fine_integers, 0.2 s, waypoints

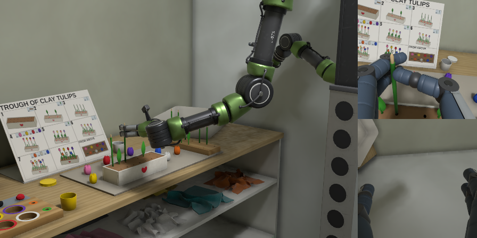R 572 -253 362, 99 -7 -12, 12 0 99, 126, tips 0 -75 146, 12 74 147, -12 74 147. L 495 524 179, 98 12 -15, 13 -99 4, 0, tips 0 -21 124, 12 -24 148, -12 -27 148. Base. Camera -872 1472 611, 73 -64 -23, -66 -75 0
57176,-25309,36234,13283,12453,10975,12610,0,-7490,14557,1151,7371,14671,-1152,7370,14671,49541,52402,17919,-23367,-1976,-20081,0,0,-2122,12366,1152,-2375,14778,-1152,-2672,14842,0,0,0

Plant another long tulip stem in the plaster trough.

57156,-25384,36230,13294,12448,10987,12610,0,-7483,14560,1151,7360,14675,-1152,7360,14675,49488,52334,17236,-23422,-1864,-20109,0,0,-2341,12197,1151,-1969,14737,-1151,-2319,14786,8,-18,-1
